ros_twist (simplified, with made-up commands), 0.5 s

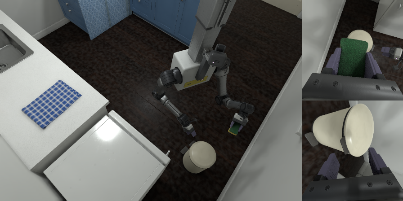R 366 -74 449, 74 26 -62, 59 18 79, 70. L 513 151 755, 45 -55 -70, -81 -58 -7, 52. Base. Camera 723 -686 2051, -44 21 -87, 37 93 4

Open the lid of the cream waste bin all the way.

right_twist: {linear: {x: -0.002, y: -0.001, z: -0.015}, angular: {x: -0.03, y: -0.02, z: 0.00}}
right_gripper: {position: 0.070}
left_twist: {linear: {x: 0.000, y: 0.000, z: 0.000}, angular: {x: 0.00, y: 0.00, z: 0.00}}
left_gripper: {position: 0.050}
cmd_vel: {linear: {x: 0.000, y: 0.000}, angular: {z: 0.000}}
